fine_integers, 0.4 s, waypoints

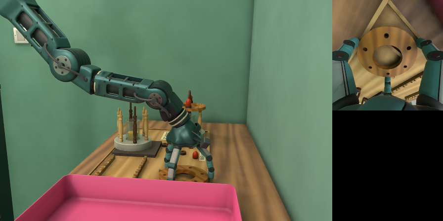R 616 101 31, 0 0 -100, -92 -40 0, 140, tips 0 -78 153, 67 38 152, -70 40 152. Base. Camera 849 -670 387, -34 92 -21, 94 35 1
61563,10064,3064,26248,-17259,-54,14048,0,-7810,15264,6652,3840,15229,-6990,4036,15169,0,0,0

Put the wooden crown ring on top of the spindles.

61629,10021,3037,26248,-17250,-1,10330,0,-6006,15517,4197,2416,15494,-4189,2420,15502,-17,0,0
